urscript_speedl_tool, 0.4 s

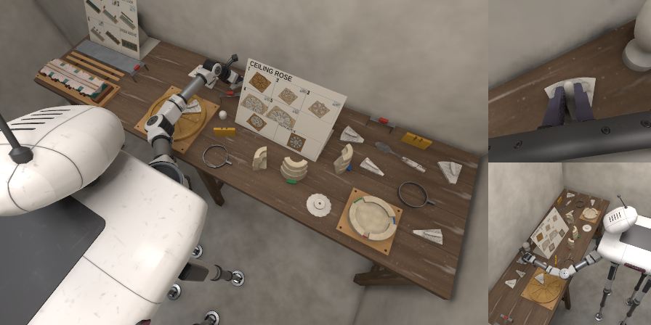R -95 934 972, 47 74 47, 71 0 -71, 15. Base. Camera 965, -7 89 45, 100 7 0

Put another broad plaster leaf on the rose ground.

speedl(in_tool([0.038, 0.000, -0.044, 0.01, 0.00, -0.01]), a=5)
rq_move(255)
set_base([0.000, 0.000, 0.000])
